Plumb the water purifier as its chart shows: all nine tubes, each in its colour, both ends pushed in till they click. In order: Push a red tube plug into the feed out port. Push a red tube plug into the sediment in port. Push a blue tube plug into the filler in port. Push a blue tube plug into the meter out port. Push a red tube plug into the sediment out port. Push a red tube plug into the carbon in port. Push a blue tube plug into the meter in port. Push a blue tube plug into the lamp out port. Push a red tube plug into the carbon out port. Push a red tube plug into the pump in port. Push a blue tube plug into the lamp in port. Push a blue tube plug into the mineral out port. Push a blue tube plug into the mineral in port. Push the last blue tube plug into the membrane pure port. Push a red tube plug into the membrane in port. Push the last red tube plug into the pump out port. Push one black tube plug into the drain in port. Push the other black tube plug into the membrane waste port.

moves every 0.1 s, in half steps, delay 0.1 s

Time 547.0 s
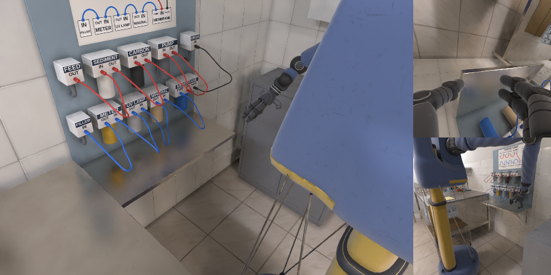C535 R571693562440578485456452424070t500453677i515546678m485545678e703551561

R523522431509502497500t500489500i500511500m500511500
R515514457506502499500t500484500i500516500m500516500
R506504480t500480500i500523500m500523500e511512491
Rt500476500i500526499m500522500
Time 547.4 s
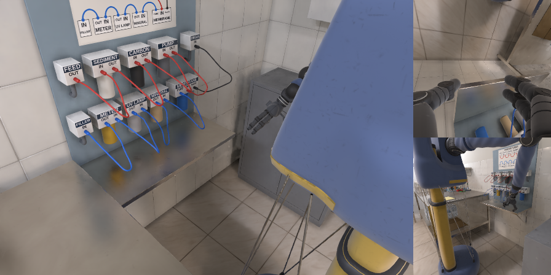C535 R576697550441580492454458422099t500438677i515560679m485560679e706553559

Rt500473500i500526499m500524500
Rt500482500m500515500
Rt500493500m500511499
Rt500495499
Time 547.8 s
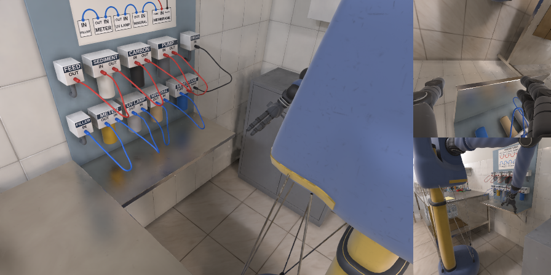C535 R576697550441580492454458422152t500411677i515589678m485586679e707553558

Rt500498499
hold
hold
hold
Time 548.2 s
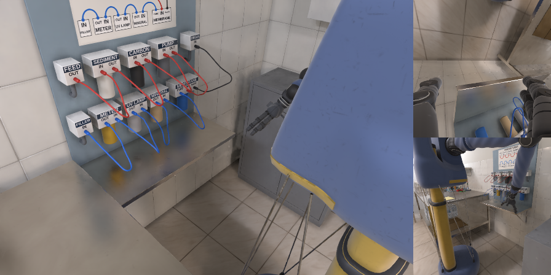C535 R576697550441580492454458422152t500408676i515590678m485590678e707553558

hold
hold
hold
hold
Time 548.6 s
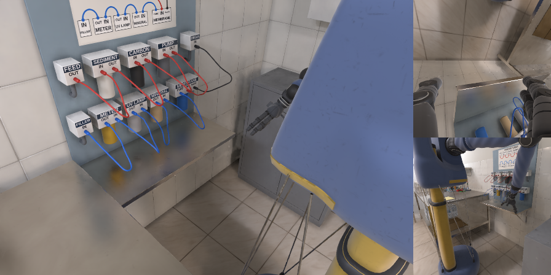C535 R576697550441580492454458422152t500409676i515590678m485590678e707553558

hold
hold
hold
hold
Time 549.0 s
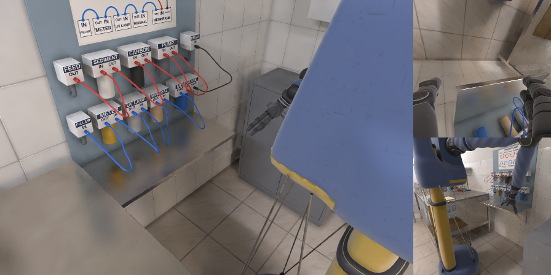C535 R576697550441580492454458422152t500409676i515590678m485590678e707553558

done
